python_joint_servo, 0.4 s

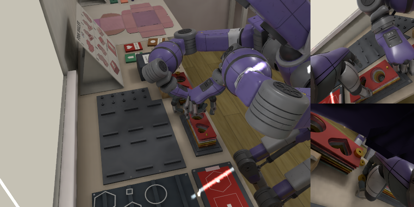R joints 114 39 -76 99 119 -104 -108, 428 -114 -5, 2 13 -99, -99 16 0, 11, tips 18 28 106, 18 66 108, 7 43 74, -10 40 66. L joints 153 24 -96 134 76 -90 109, 416 1 88, 0 2 -100, -100 1 0, 45, tips 15 -6 125, 15 -88 126, 6 -43 74, -10 -40 66. Torso joints 246. Base. Camera 666 669 717, -12 -77 -63, -98 21 -7
right.servo_j([1.990, 0.682, -1.319, 1.723, 2.070, -1.818, -1.891])
right.gripper.move(0.011)
right.move_thumb(0.018, 0.028, 0.106)
right.move_index(0.018, 0.066, 0.108)
right.move_middle(0.007, 0.043, 0.074)
right.move_ring(-0.010, 0.040, 0.066)
left.servo_j([2.669, 0.417, -1.674, 2.337, 1.320, -1.576, 1.909])
left.gripper.move(0.045)
left.move_thumb(0.015, -0.006, 0.125)
left.move_index(0.015, -0.088, 0.126)
left.move_middle(0.006, -0.043, 0.074)
left.move_ring(-0.010, -0.040, 0.066)
torso.move(0.246)
base.move(0.000, 0.000, 0.000)

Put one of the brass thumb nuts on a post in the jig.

right.servo_j([1.985, 0.682, -1.321, 1.722, 2.064, -1.815, -1.894])
right.gripper.move(0.006)
right.move_thumb(0.018, 0.031, 0.106)
right.move_index(0.018, 0.062, 0.108)
right.move_ring(-0.010, 0.041, 0.066)
left.gripper.move(0.046)
left.move_ring(-0.010, -0.040, 0.065)
